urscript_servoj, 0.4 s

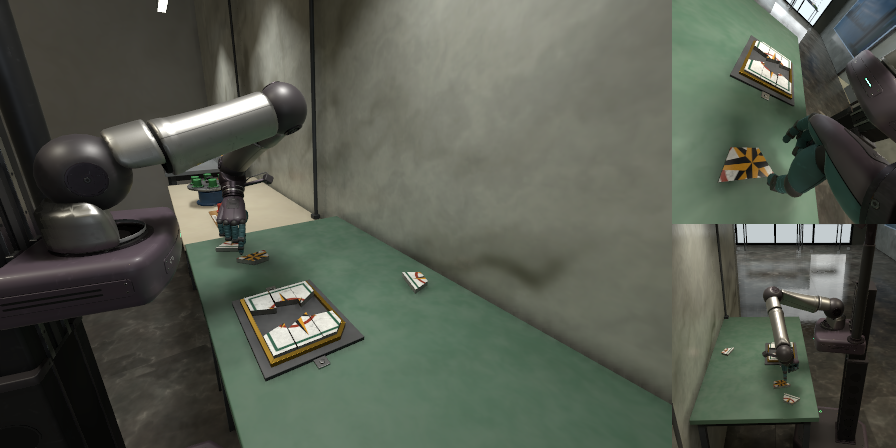R joints -18 75 64 98 120 -98 24, 278 282 63, 0 -2 -100, -14 -99 2, 35, tips 15 12 124, 15 81 125, 6 43 74, -10 40 66, -21 39 60. Torso joints 778. Base. Camera 259 -557 425, 32 88 -35, 94 -34 0
servoj([-0.3138, 1.3027, 1.1237, 1.7123, 2.0870, -1.7087, 0.4266])
rq_move(161)
set_thumb([0.015, 0.012, 0.124])
set_index([0.015, 0.081, 0.125])
set_middle([0.006, 0.043, 0.074])
set_ring([-0.010, 0.040, 0.066])
set_little([-0.021, 0.039, 0.060])
set_torso([0.778])
set_base([0.000, 0.000, 0.0000])

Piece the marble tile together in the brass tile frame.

servoj([-0.5750, 1.4007, 1.1252, 1.3333, 2.1925, -1.7634, 0.5096])
rq_move(162)
set_index([0.015, 0.082, 0.125])
